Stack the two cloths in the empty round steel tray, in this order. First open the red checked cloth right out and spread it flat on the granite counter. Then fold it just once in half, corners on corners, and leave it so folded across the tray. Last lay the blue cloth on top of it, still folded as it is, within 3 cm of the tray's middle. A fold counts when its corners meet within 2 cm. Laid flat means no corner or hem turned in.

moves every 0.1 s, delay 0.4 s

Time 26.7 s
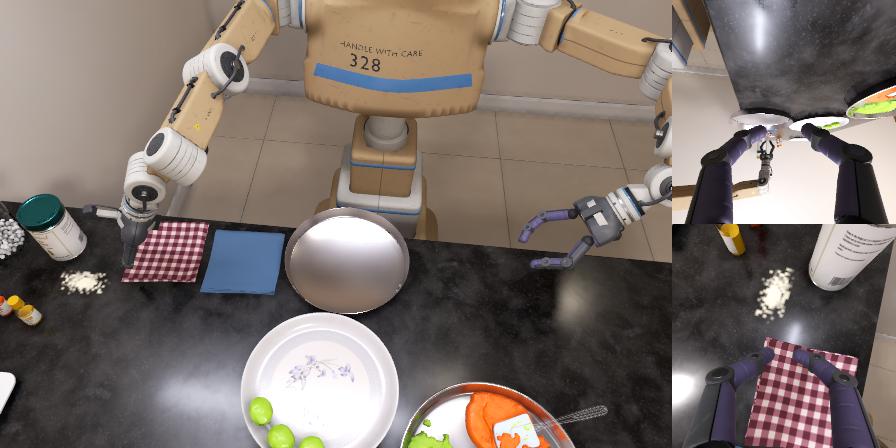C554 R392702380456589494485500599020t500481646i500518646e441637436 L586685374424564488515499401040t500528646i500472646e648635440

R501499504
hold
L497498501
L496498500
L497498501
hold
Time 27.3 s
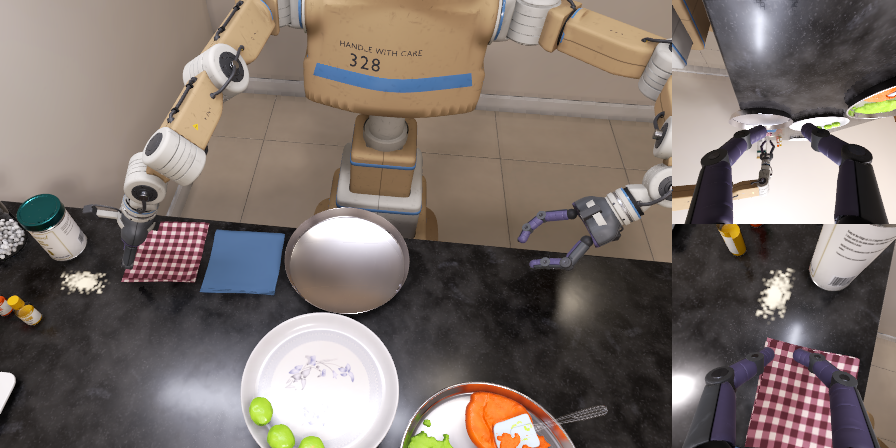C554 R392702380456589493485500599021t500481646i500518646e441637436 L586686374424564488515499401040t500528646i500472646e648636440

R500499505
hold
R500502504
R500510503500500501500e500505500
R500516503500500502500e499507501
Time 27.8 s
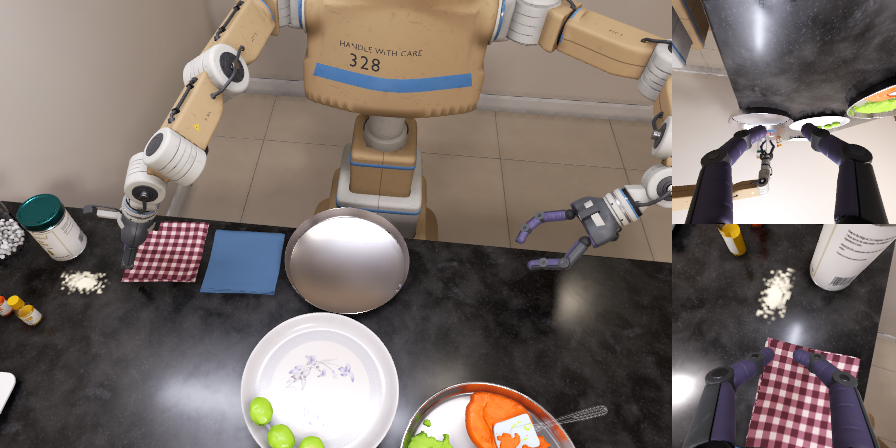C554 R392702380456589493485500599021t500481646i500518646e441637436 L585685374424564488515499401040t500528646i500472646e648635440

R500518504e499510500
R500516503499500501500e500511500
R501512504e501510500
R501507504500499501500e502507499
R500502504e502504499
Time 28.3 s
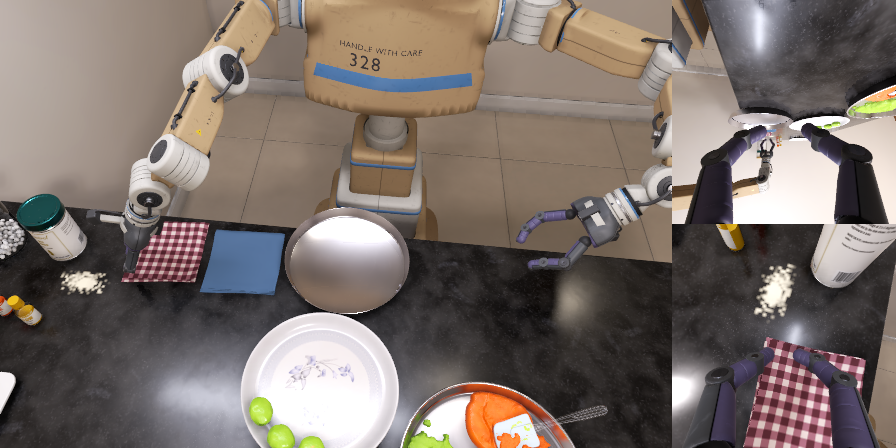C554 R392706380454589493485500599021t500481646i500518646e441638436 L585685374424564488515499401040t500528646i500472646e648635440

R501501504i500501500e502503499
Re502504499
hold
hold
Rt500504500i500496500
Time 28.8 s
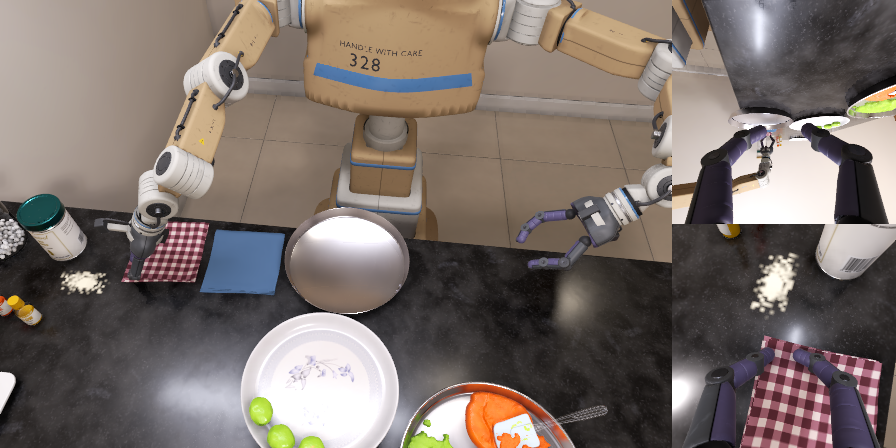C554 R392711380453588493484500599020t500481646i500518646e440641436 L585685374424564488515499401040t500528646i500472646e648635440

hold
Rt500504500
Rt500504500i500496500
Rt500504500i500496500
Rt500504500i500496500
Rt500504500i500496500
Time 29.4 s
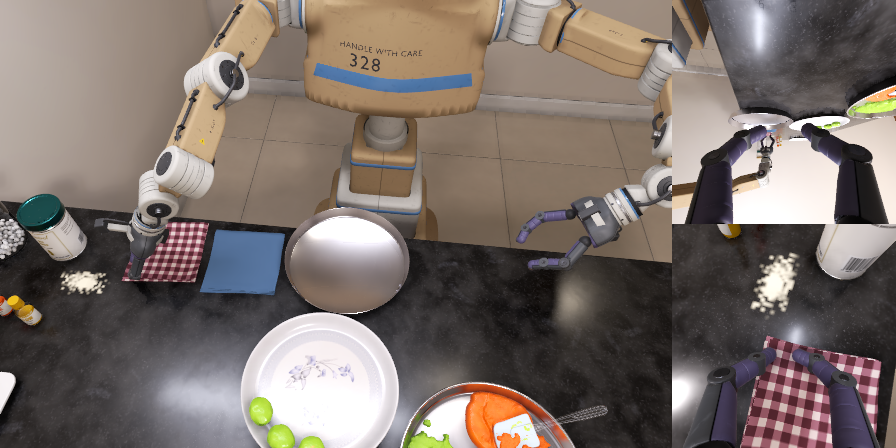C554 R392711379453588493484500599016t500484646i500517646e440641436 L585685374424564488515499401040t500528646i500472646e648636439

Rt500505500i500495500
Rt500505500
Rt500505500i500494500
Rt500500499
Ri500494499
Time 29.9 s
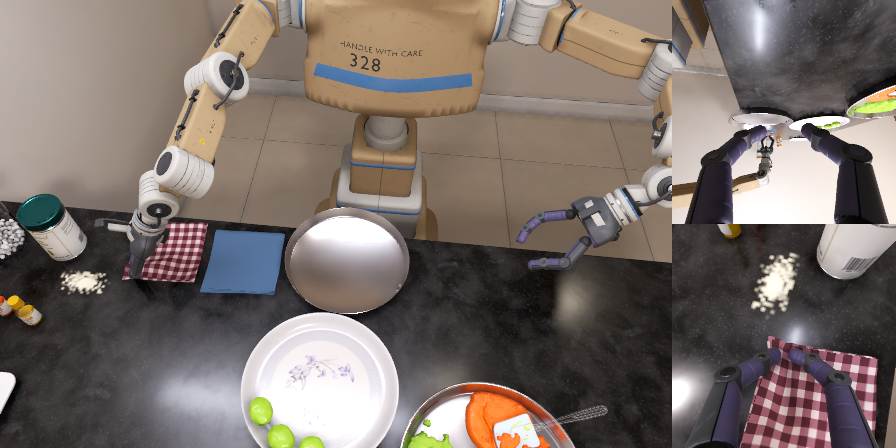C554 R392711379453588493484500599007t500489646i500513647e440641436 L585685374424564488515499401040t500528646i500472646e648636440

Ri500493499
hold
Rt500502499i500496498
Rt500513494i500482490
Rt500522489i500470481
Rt500526485i500464475
hold
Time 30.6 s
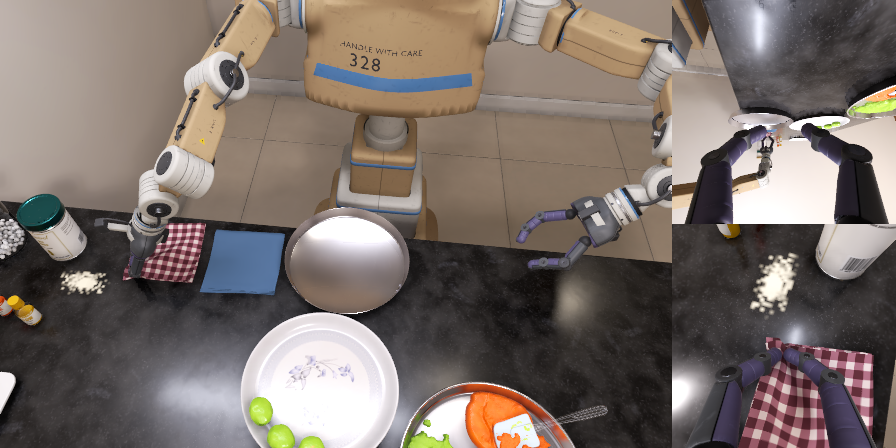C554 R392711380453588493484500599000t500490646i500506646e440641436 L585685374424564488515499401040t500528646i500472646e648636439

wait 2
R501495505500500499500
R503488507500500498500
R504481508500500497500
R505477509500501497500 L499498502
R505478509500501497500
R503484508501501497500
R502491506
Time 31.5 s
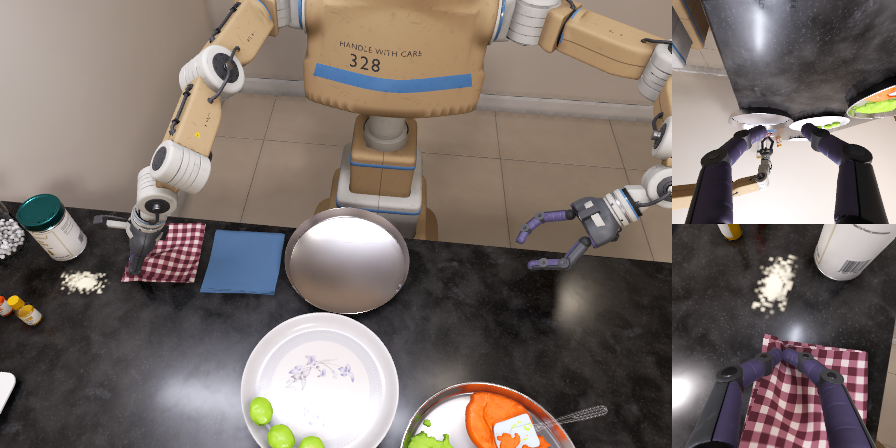C554 R393709380454589493484500599000t500491645i500505646e439638437 L585686373424564488515499401040t500528646i500472646e648636439

hold
hold
hold
hold
hold
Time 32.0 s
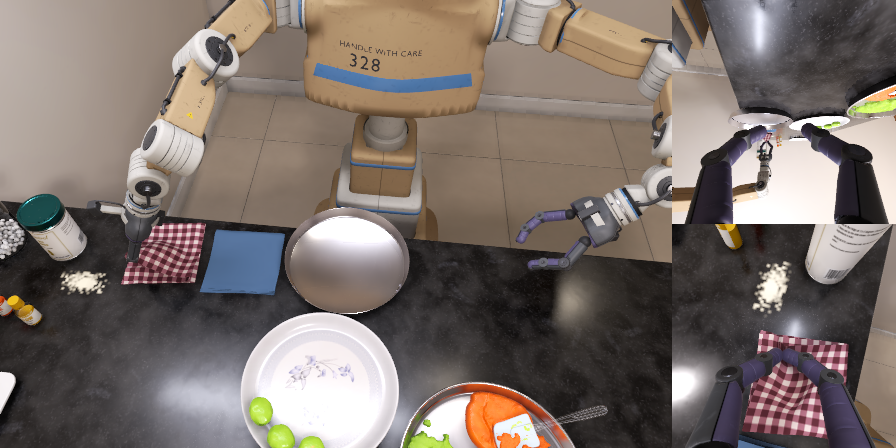C554 R394701382458590494486500599000t500491645i500505646e437631438 L585685373424564488515499401040t500528646i500472646e648636440

R499499505
hold
R500499505
hold
hold
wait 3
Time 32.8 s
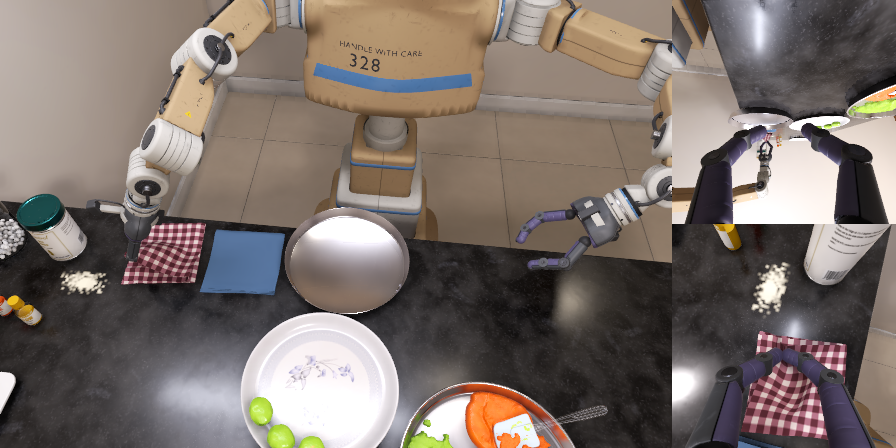C554 R394701382458590494486500599000t500491645i500505646e437631438 L585685373424564488515499401040t500528646i500472646e648636440

hold
R502489505496501496500
R504476506493502491500
R504463507490503486500
R506457508488505483500
R507453507487505481500
R507454507488505481500e480475527
R507455507488505482500e483477527
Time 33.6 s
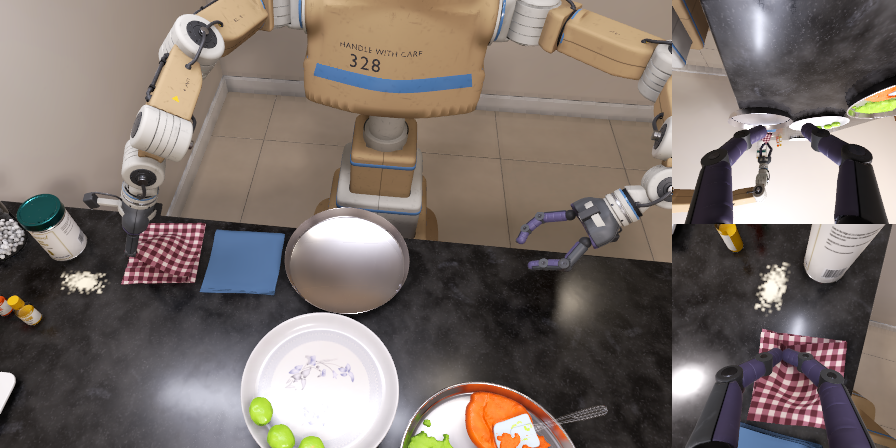C554 R395696382463592490487505599000t500491645i500505646e430625442 L585685373424564488515499401040t500528646i500472646e648636440

R508455507487505484500e483480527
R508452507486506486500e482484531
R509448507484507487500e481487534
R510446508482509490500e480491538
R510446508480510492500e480496539
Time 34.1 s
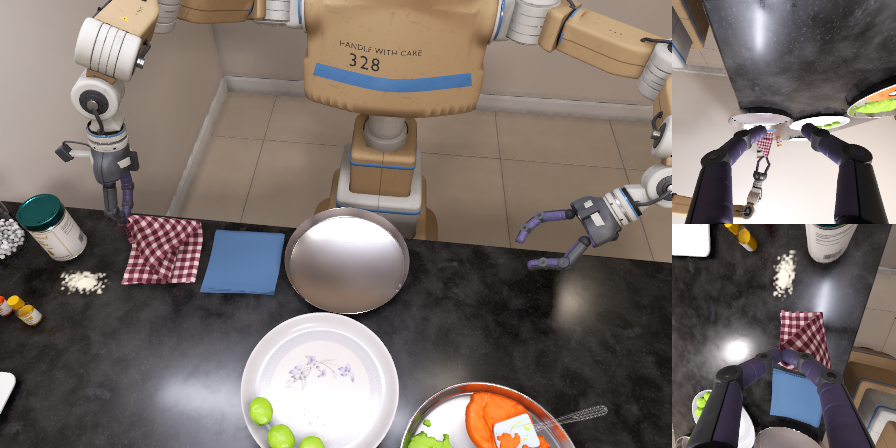C554 R399673385492595471501529596000t500491645i500505646e415610458 L585685374424564488515499401040t500528646i500472646e648635439

R511444508478512494500
R511444508477513495500
R512445507477515496500t500522487i500470478
R515445506477518495500
R522451504480522493500
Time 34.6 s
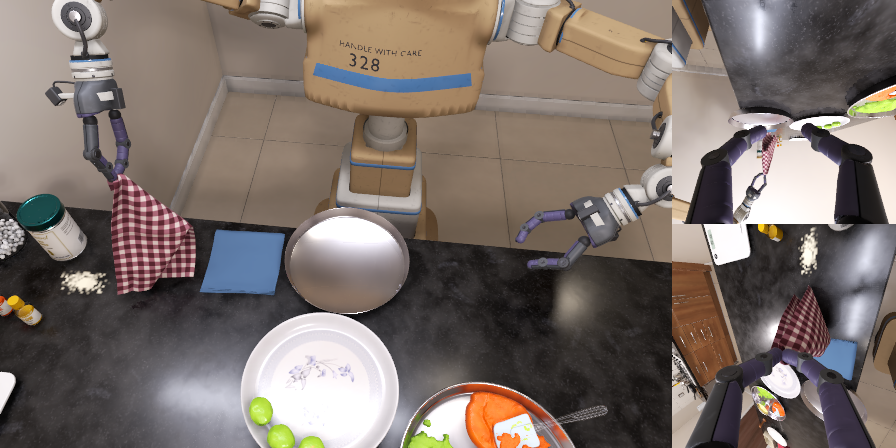C554 R404645387504582443523555581000t500491645i500504646e403604478 L585685374424564488515499401040t500528646i500472646e648636439

R528461501483525489500i500468477
R535472496488525481500e527469486
R538483493492522474500e534466485
R539489492495519469500t500520488i500471480e535469487
R538491493496517466500t500514492i500479487e532476487
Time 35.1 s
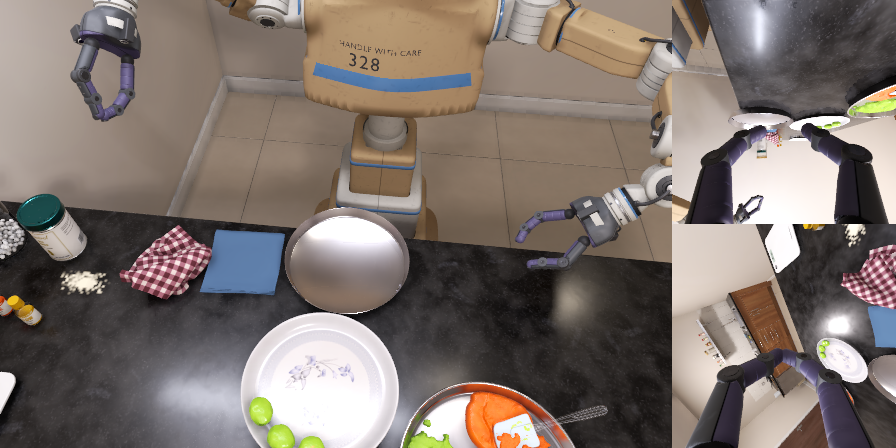C554 R412616389488553416549577541000t500493645i500502645e399603490 L584685374424564488515499401040t500528646i500472646e648636439

R536492493496515465500t500507496i500489494e527482489
R535494493496513466500t500500499i500499499e522488490
R535494492496512465500t500498500i500501500e517494487
R536494492496511465500i500501500e512499485
R538495492496511465500e510501484
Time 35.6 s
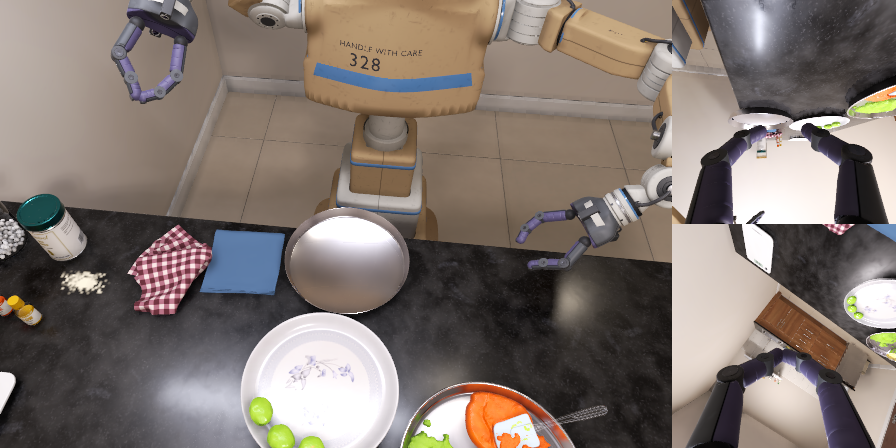C554 R431607386478550416589546504000t500492645i500503645e415587484 L585685373424564488515499401040t500528646i500472646e648635439

R540496492496510465500t500505498i500494497e508503484
R542496492496510465500t500500501i500502502e507505484
R545496492495509466500e509505483
R546497492496507469500t500500501e511505482
R547498493496506473500t500502500e514504482
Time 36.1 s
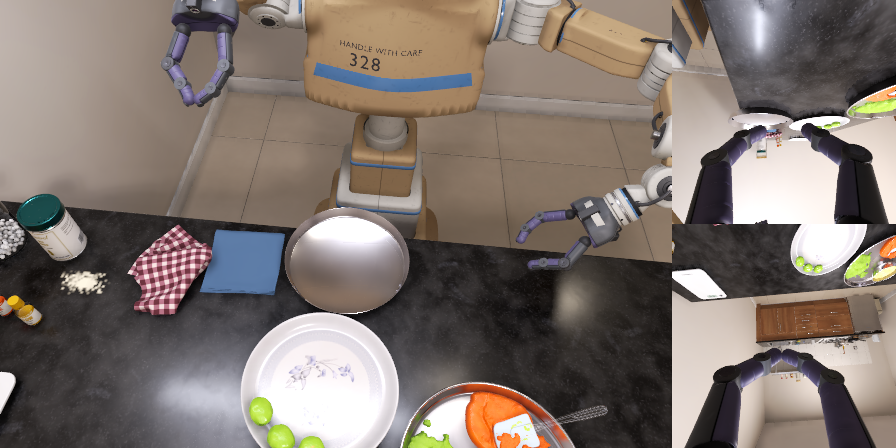C554 R452604381493555416597483481000t500489645i500505645e424584478 L585685373424564488515499401040t500528646i500472646e648635439

R546499494497504479500t500503500i500499500e519501483
R544499496498502485500t500503500
R540499497499501489500t500503498i500491496
R537500498500500491500t500513493i500477487
R536501498501499491500t500516491i500473484
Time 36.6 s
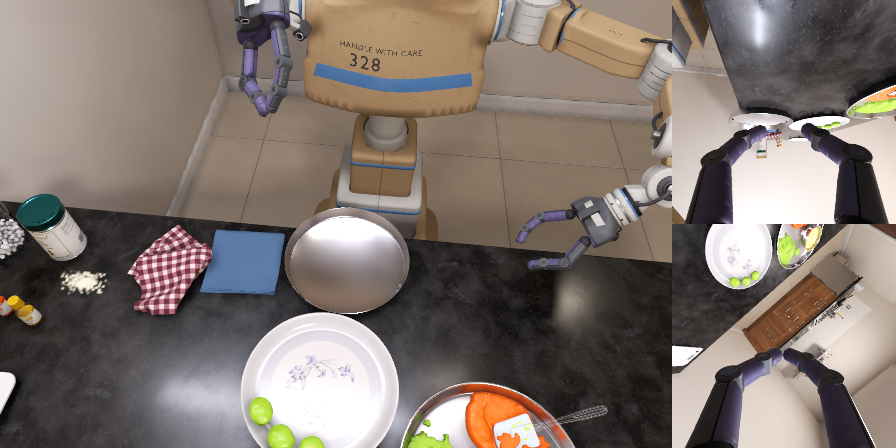C554 R477603376510548413567432470000t500490646i500507647e430585470 L585685374424564488515499401040t500528646i500472646e648636439

R537501498502499490500t500509496i500484492
R537501499503499490500t500502499i500495498
R536501499503499491500t500500499i500498499
R537502499503498491500t500500499
R537503499504498490500e525504492
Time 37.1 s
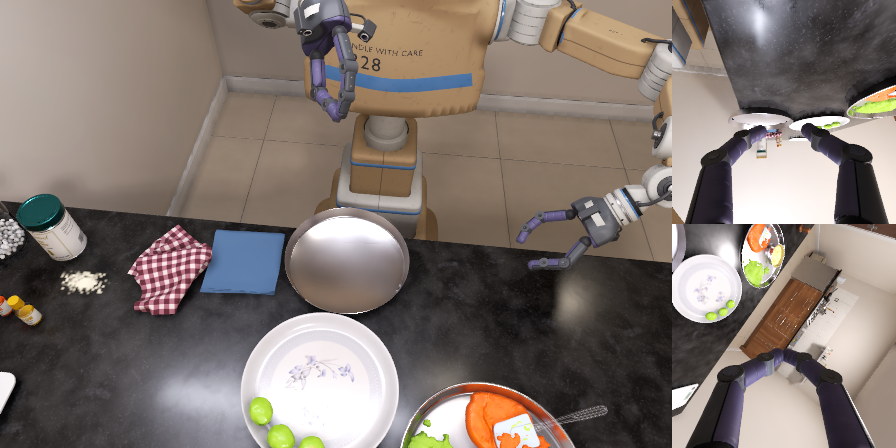C554 R499604374519545413550419469000t500493645i500504646e443585463 L585686374424564488515499401040t500528646i500472646e648635439

R537503499504498490500
R537503500504498490500
R536505500505497490500
R535506499506497490500
R532509499507497490500
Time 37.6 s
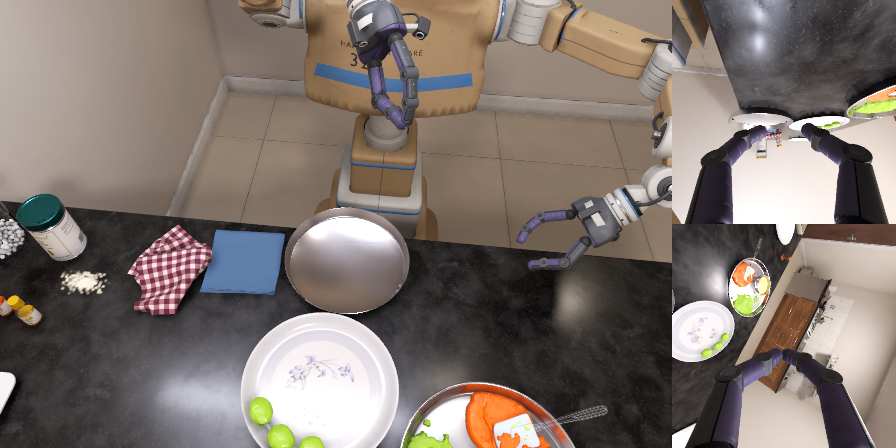C554 R520605373529547417536414464000t500491645i500504646e456587459 L585685373424564488515499401040t500528646i500472646e648635439

R526514500508497491500
R516517500506497494500
R507520501505498497500
R501521501504499500500
R500521502504499501500
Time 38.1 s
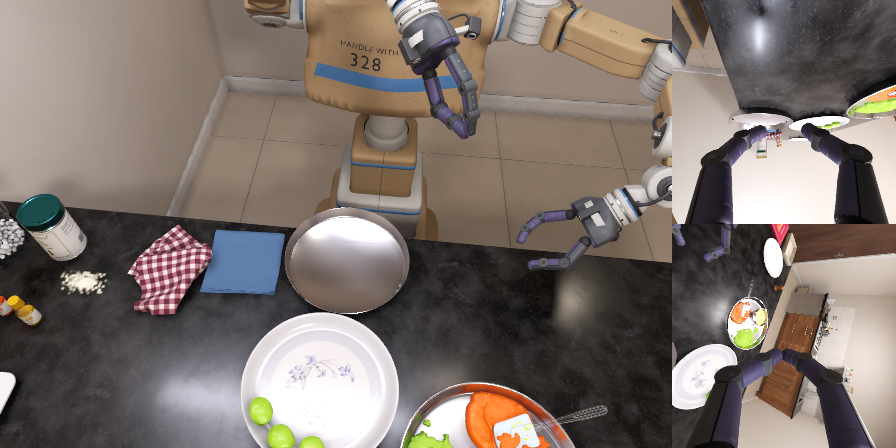C554 R540609372541550424523414455000t500491645i500504646e469591455 L585686373424564488515499401040t500528646i500472646e648635439

R501522502504499502500
R500521501503499502500i500497498e503507496
R500522501503500501500
R500521502504500501500
R500517502503499501500
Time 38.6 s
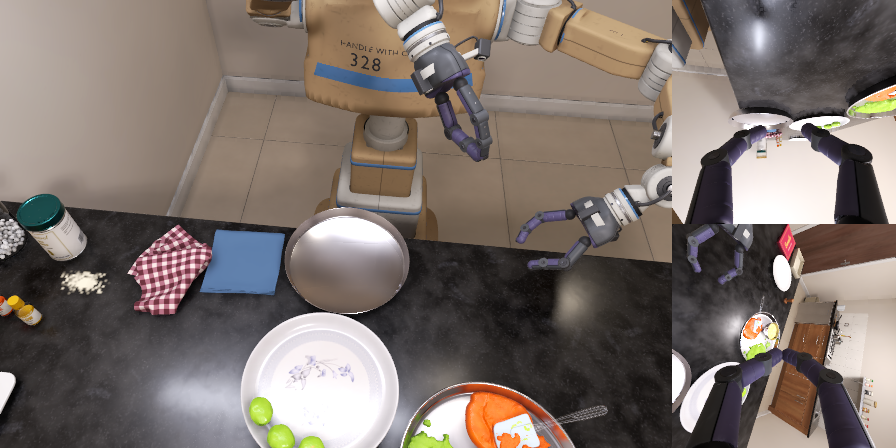C554 R546620372545556431520418447000t500491645i500504646e471596451 L585685373424564488515499401040t500528646i500472646e648635439

R500513502502499501500
R499506502
hold
Rt500502500
R498499502
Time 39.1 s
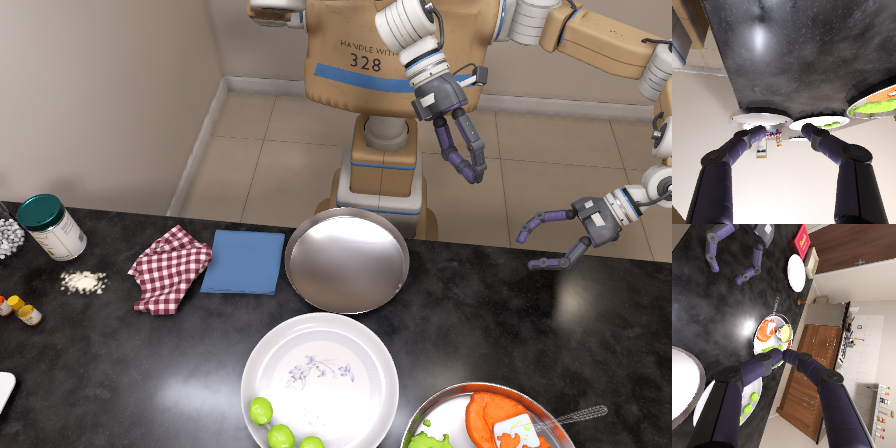C554 R547632371544561435523422442000t500491645i500504646e471600448 L585685373424564488515499401040t500528646i500472646e648636439

R496500502501500501500i500497499
R483504505504500505500t500497500i500503500
R467508508507499509500t500488500i500514501
R451513511511499514500t500483501i500520501
R441517514515499519500i500518501e502489508
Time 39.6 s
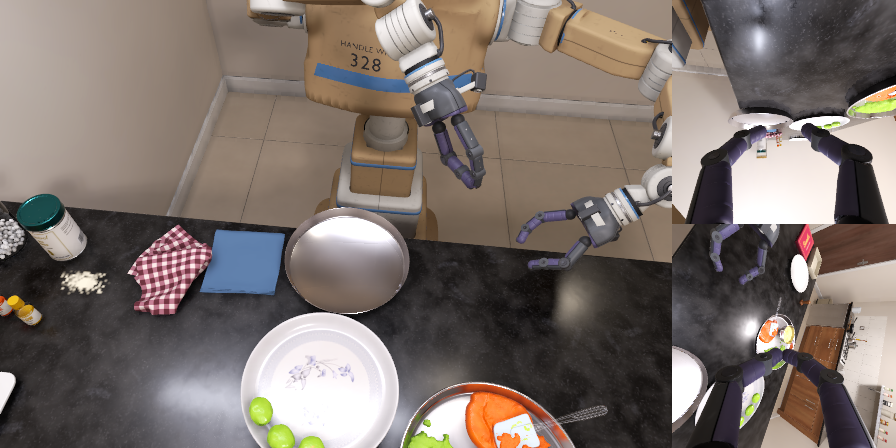C554 R546634371544562435524422442000t500491645i500505646e471601448 L585685374424564488515499401040t500528646i500472646e648636439

R437518515517499521500t500493500e511486512
R438517515517499521500t500498500i500504500e518488512
R437517515516500520500e517493509
R436519515515499519500e513499504
R436521515513499516500t500501500e501502498
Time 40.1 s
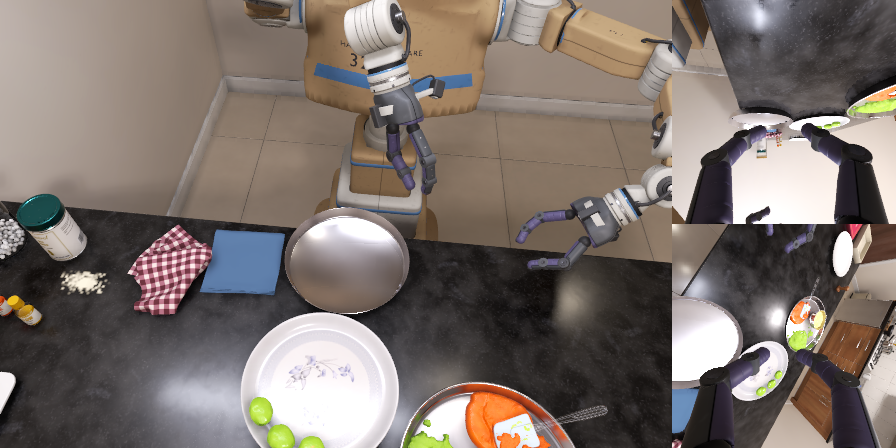C554 R524642376528581449542442430032t500475646i500523647e468598449 L585685373424564488515499401040t500528646i500472646e648635439

R436522515511498514500e488502496
R438524516509498509500e471500496
R442525516506498505500
R444526515505497503500
R447526514504496502500
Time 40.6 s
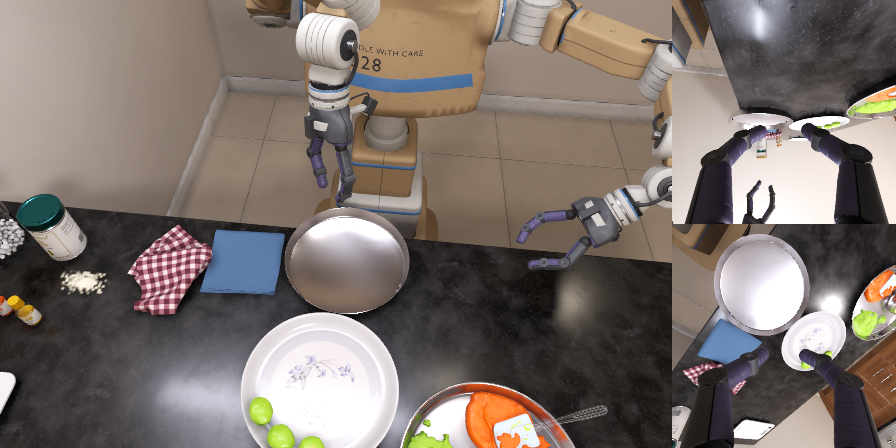C554 R490653382499596473557478421035t500474646i500526647e469593453 L585685373424564488515499401040t500528646i500472646e648636439

R449527513504495502500
R450528513503494502500
R450529513503494501500
R451529513503494501500
R451530512503494501500
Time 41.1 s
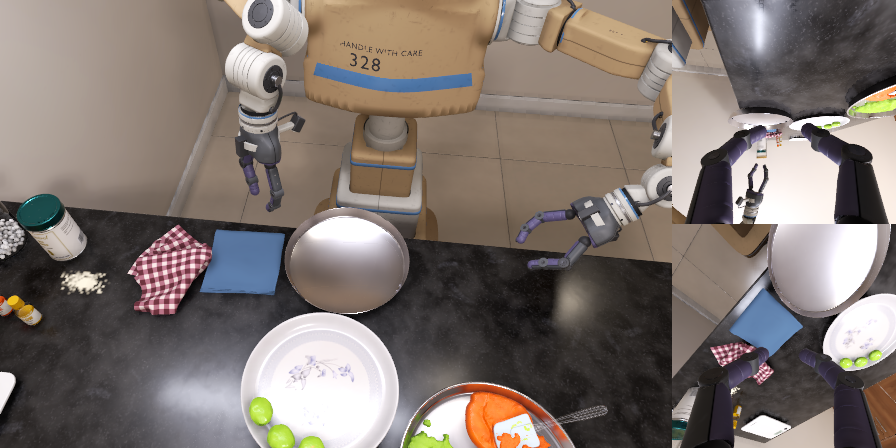C554 R460667389493598482563490423034t500474646i500526647e446594453 L585685374424564488515499401040t500528646i500472646e648635439

R450530512503494501500e471522503
R452530512503494501500e472526502
R453529512503494501500e476525502
R459524511503495501500e482520503
R468518509502496501500e488516501
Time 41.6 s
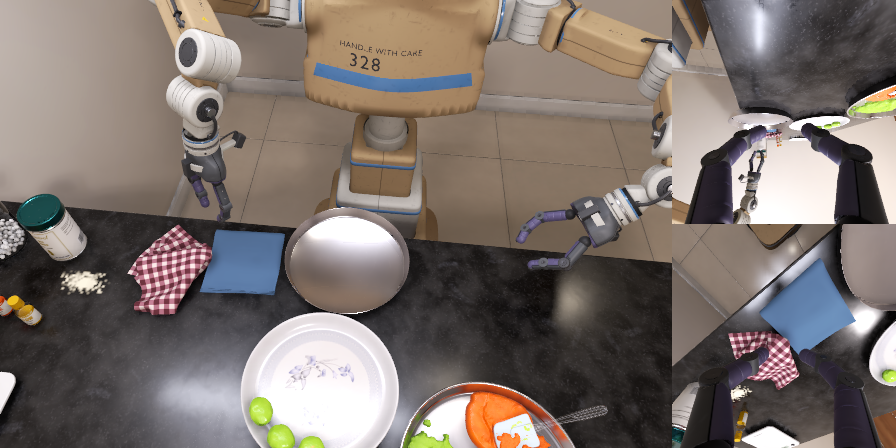C554 R434684394493599487572496430034t500474646i500526647e426601456 L585685374424564488515499401040t500528646i500472646e648635439

R483509505
hold
hold
hold
R500498502
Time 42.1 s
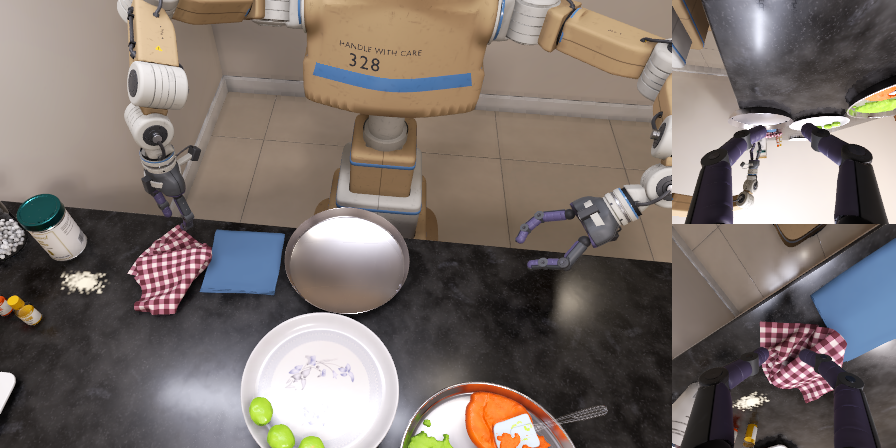C554 R413697399493599491578500437034t500474646i500526647e413612458 L585685374424564488515499401040t500528646i500472646e648635439

hold
R499503501501499499500t500498500i500502500
R500510501502496498500e502512492
R500517502504493497500t500498500e503517489
R498523503505491496500
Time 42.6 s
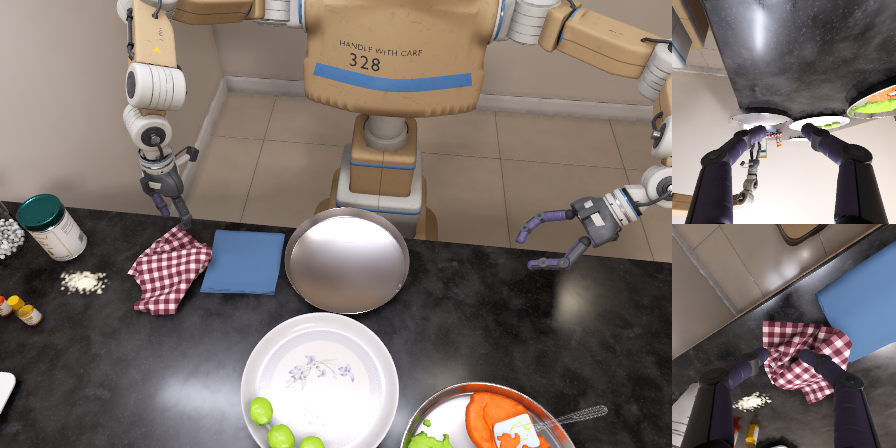C554 R412697399493599491578500437034t500474646i500526647e413613458 L585685374424564488515499401040t500528646i500472646e648635439

R499524502504492497500
R499521502503495498500
R500515502e503515492
R500510501e502512494
R500505502500500500500e502507496
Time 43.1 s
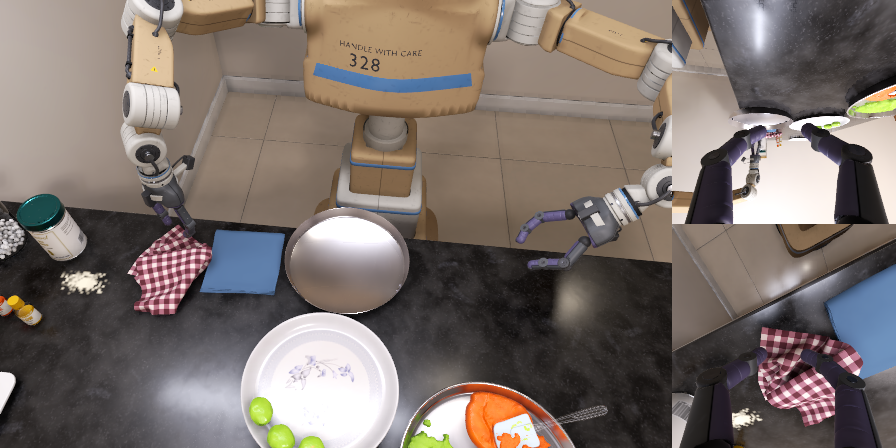C554 R412706399498600497584500446039t500472646i500527647e413619455 L585685373424564488515499401040t500528646i500472646e648636439

R500501502
hold
hold
Rt500505500i500495500
hold
Rt500505500i500495500
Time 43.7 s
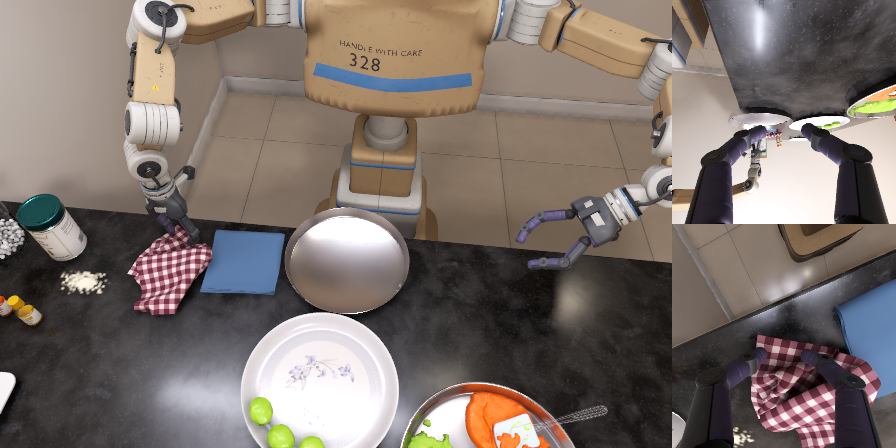C554 R412712399499600499586500449038t500472646i500527647e414624452 L585685374424564488515499401040t500528646i500472646e648636439

Rt500505500i500495500
Rt500505500i500495500
Rt500505500i500495500
Rt500505500i500495500
Rt500504500i500495500
Rt500504500i500495500
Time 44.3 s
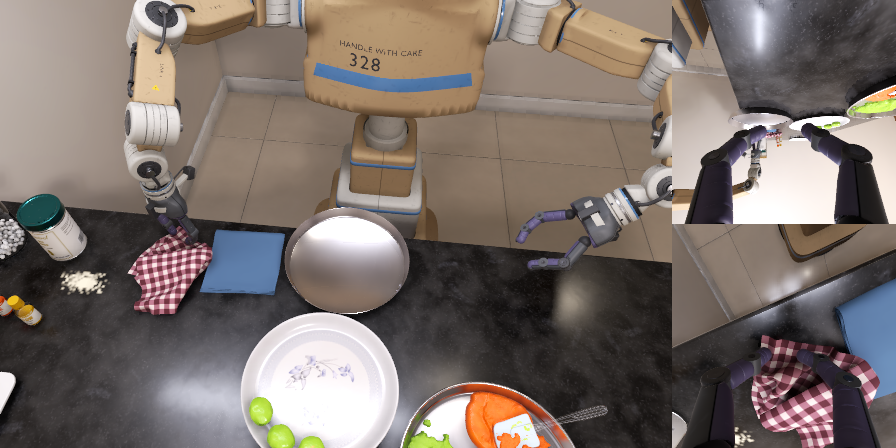C554 R412712399499600499586500448027t500478646i500522647e414624452 L585685374424564488515499401040t500528646i500472646e648636439

Rt500504500i500495500
Rt500504500i500495500
Rt500504500i500495500
Rt500504500i500495500
Rt500504501i500495500
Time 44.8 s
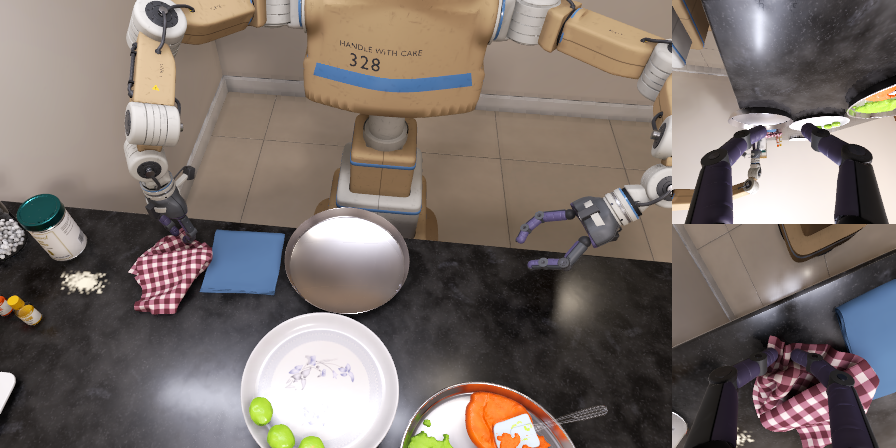C554 R412712399499600499586500448013t500485646i500515646e414624452 L585685374424564488515499401040t500528646i500472646e648636439

Rt500504501i500494500
Rt500503500i500493499
Rt500506497i500491496
Rt500517492i500476487
Rt500525486i500464477
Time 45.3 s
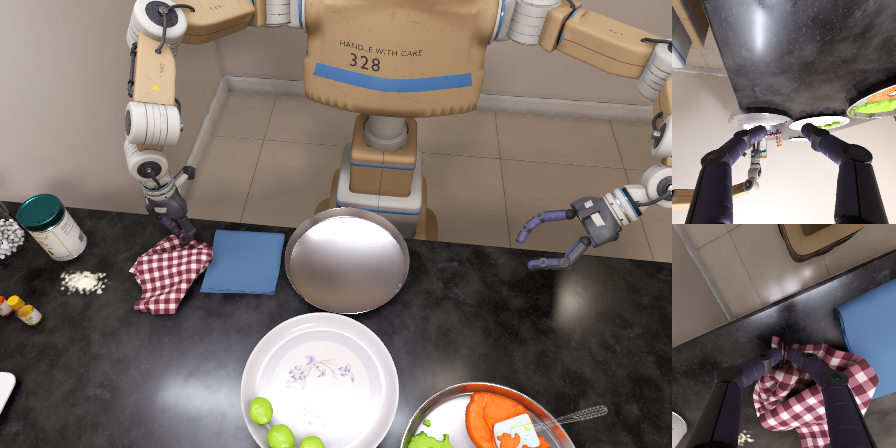C554 R412712399499600499586500449003t500490646i500510647e414624452 L585685374424564488515499401040t500528646i500472646e648636439

Rt500528483i500461473
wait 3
R500493501499500500500
R500485499497500501500
R499476498496500501500
R499469497495500502500
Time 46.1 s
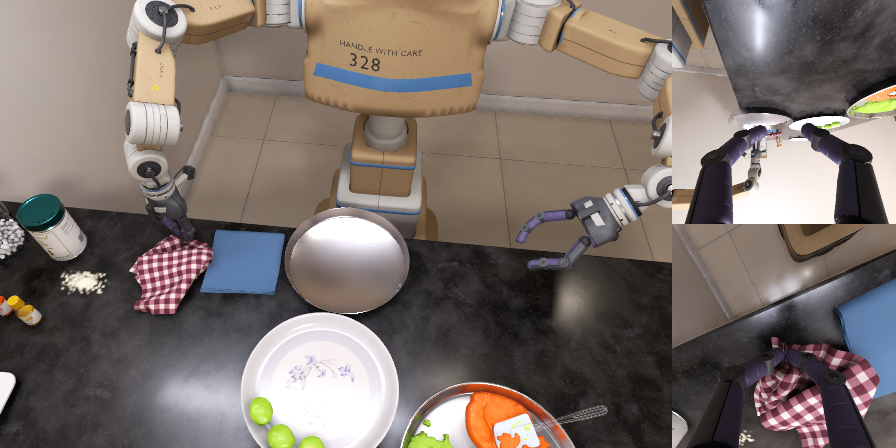C554 R412712399499600499586500448000t500492646i500508647e414624452 L585685374424564488515499401040t500528646i500472646e648636439

R500464497494500502500
R500461497493500502500
R500457496492501503500
R500452495489503503500
R501449495488504502500
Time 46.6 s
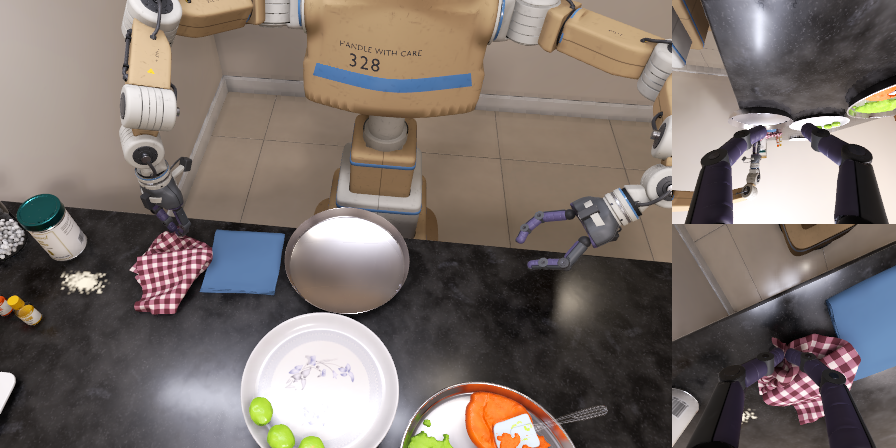C554 R411703398497600494586499449000t500492646i500508647e412619455 L585685374424564488515499401040t500528646i500472646e648636439

R501449496487504502500
R501449496487505502500e500479518
R501449495486505502500e503476519
R502449495485506501500e503479518
R504448496485507500500e502485517
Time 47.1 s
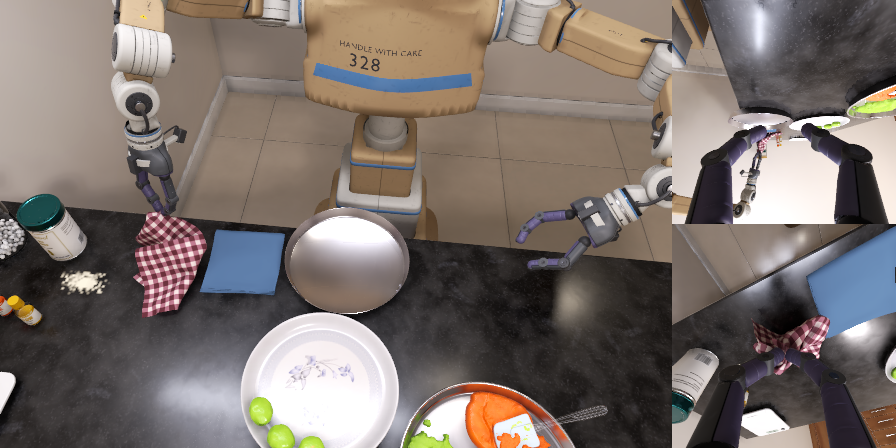C554 R411680394493597477584493446000t500492646i500508647e409609464 L585685374424564488515499401040t500528646i500472646e648636439

R506448496483507498500e500489516
R507447495481508497500e498491516
R509447495480509495500e498493515
R510446496479510494500e498494514
R511448496478510493500e499495512
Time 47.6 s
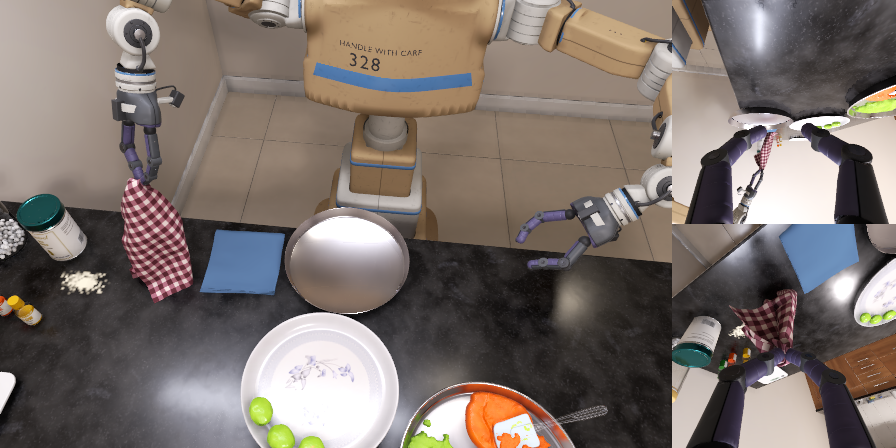C554 R412652390487587453578480441000t500492646i500508647e409599475 L585685374424564488515499401040t500528646i500472646e648636439

R511448495478510493500e501494510
R509457496482508494500e503494505
R507466497486506496500e504495502
R504481499492504498500
hold
